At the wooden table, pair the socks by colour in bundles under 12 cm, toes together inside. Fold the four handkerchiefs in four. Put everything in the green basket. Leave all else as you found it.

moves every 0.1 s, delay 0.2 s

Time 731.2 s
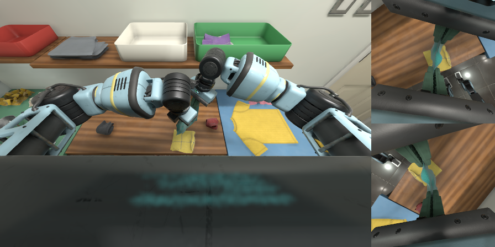C555 R507598342475596507430477568003e588562305 L495598329504593536570523432003e416559309 E500554

R513475503506517504500 L506475510506516505500
R512474503506515504500 L507474511506515504500
R511474503506513504500 L507474511506514503500
R511473503506512503500 L507473512507512503500e502478502
R512473503506510503500 L507473511507510503500
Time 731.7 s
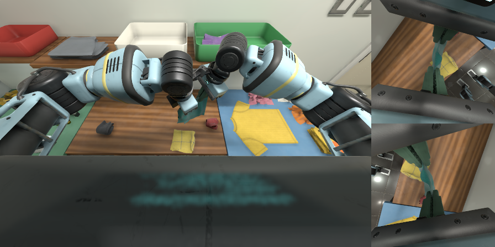C555 R513584344472592526455464582003e597558303 L499584334509589544545536418003e418549311 E500554

R511472504507508503500 L507472511507508503500
R511471506508508503500 L508471512507507503500
R511470507508507503500 L509470512508507503500
R511470509508506503500 L510469512508507503500
R510469510508506503500 L510469511508506503500
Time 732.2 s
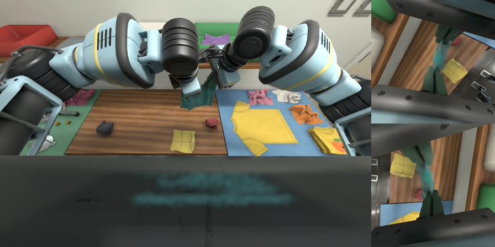C555 R520569346472586543471450582003e602552301 L503569341512583555529550418003e421538311 E500554

R510470509507505502500 L510469511508505502500
R510468509507504502500 L509468511507504502500
R509469509507503502500 L509468511507502502500
R508469509506501501500 L508469510506501501500
R508469509506501501500e503484498 L507468509506501501500
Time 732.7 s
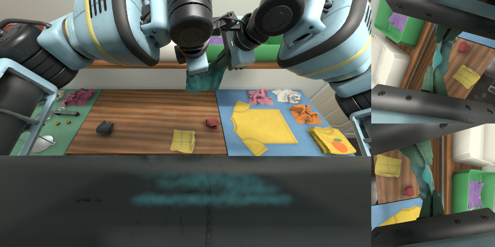C555 R525551351473578556481438576002e605546300 L509551347513575565520562424003e426528311 E500554

R507469508505501502500 L507469508505501501500
R507469507505500502500 L507469507505500501500
R506472507504500501500 L506472507504500501500
R505475506503500500500 L505475506504500501500
R503481505503499500500 L503482504e506486496
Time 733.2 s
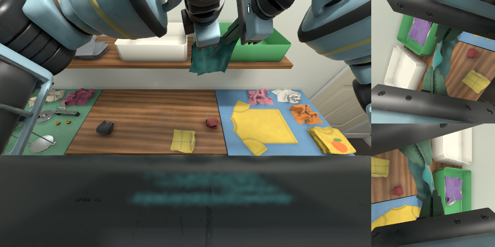C555 R529535356471572564483431570002e605538300 L512535351512569571518569430003e431519310 E500554

R502487504 L502487502502499500500
R501493502 L501493501
R500498500
hold
hold
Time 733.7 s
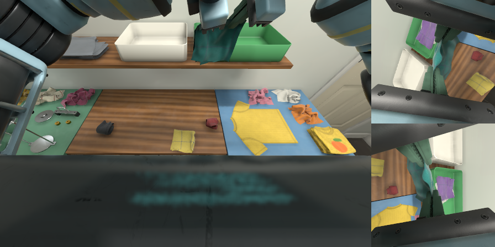C555 R530529357471570565482429568002e605535300 L514529353511567573518571432003e433515308 E500554

hold
hold
hold
hold
hold
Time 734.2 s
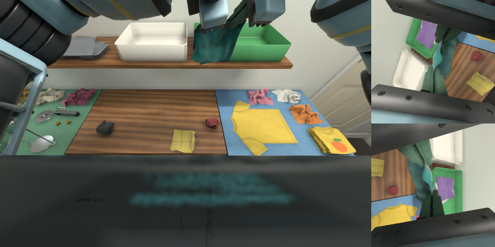C555 R530529357471570565482429568002e605535300 L514529353511567573518571432003e433515308 E500554

B501500499
B506496491
B516489475
B527482458
L505502505499500501500 B535476445
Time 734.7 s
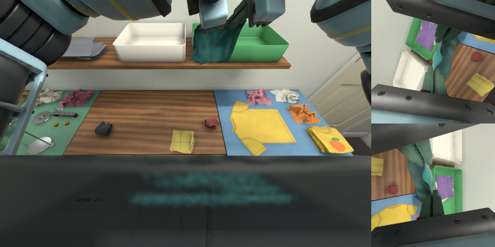C554 R530528357471570566482429568002e606535301 L514528353512567573518571432003e435515310 E500554

B538473440
L502500501 B536474443
B530479453
B520487469
B508495487
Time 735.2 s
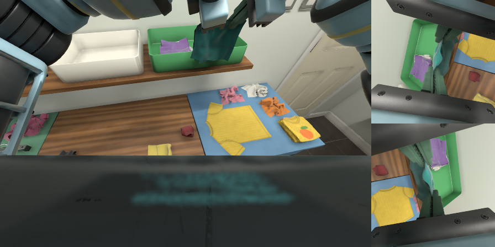C555 R530529357470570565483429568002e604535299 L513529353511568573518570431003e433515307 E500554

hold
hold
hold
hold
hold
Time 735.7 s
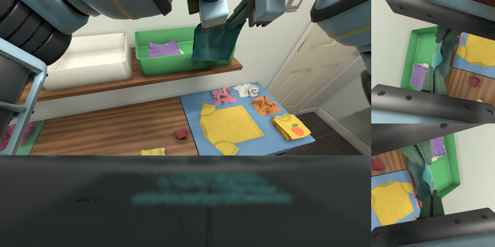C555 R530528357471570565482429568002e605535300 L514528353511567573518571432003e434515309 E500554

hold
hold
hold
hold
hold
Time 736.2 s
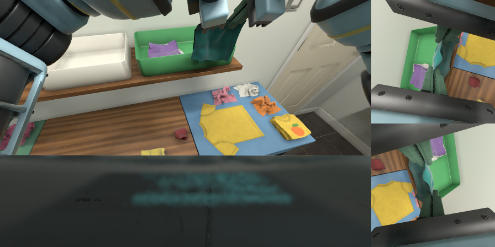C555 R530528357471570565482429568002e605535300 L514529353511568573518571432003e434515309 E500554

hold
hold
hold
hold
hold
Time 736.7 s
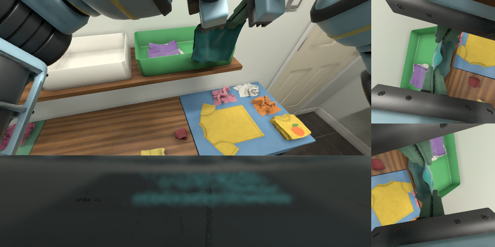C555 R530529357471570565482429568002e605535300 L514529353511568573518571432003e434515308 E500554

hold
hold
hold
hold
hold
